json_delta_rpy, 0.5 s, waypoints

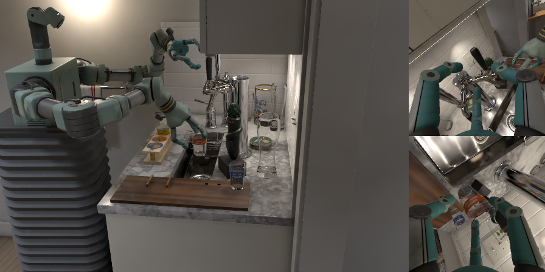R 607 -176 170, 55 28 -79, 69 38 62, 67, tips 0 -53 147, 32 15 153, -33 15 153. L 600 50 402, 67 -71 -21, -73 -68 0, 61, tips 0 38 147, 33 -19 147, -33 -19 146. Base. Camera 681 -1472 678, -3 93 -37, 100 3 -2

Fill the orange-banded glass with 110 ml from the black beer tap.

{"right": {"position": {"x": 6.3, "y": 126.8, "z": 4.6}, "rotation": {"roll": -0.2, "pitch": 0.1, "yaw": 9.3}, "grip": 0.37, "thumb": {"thumb_x": 0.0, "thumb_y": -0.4, "thumb_z": 0.0}, "index": {"index_x": -13.6, "index_y": -2.4, "index_z": -2.3}, "middle": {"middle_x": 13.3, "middle_y": -2.6, "middle_z": -2.3}}, "left": {"position": {"x": 16.4, "y": -17.6, "z": -4.9}, "rotation": {"roll": -0.1, "pitch": 0.0, "yaw": 0.0}, "grip": 0.42, "thumb": {"thumb_x": 0.0, "thumb_y": 0.3, "thumb_z": 0.0}, "index": {"index_x": 0.6, "index_y": -0.5, "index_z": -0.1}, "middle": {"middle_x": -0.5, "middle_y": -0.2, "middle_z": 0.3}}, "base": {"forward": 0.0, "left": -0.1, "turn_left": 0.0}}
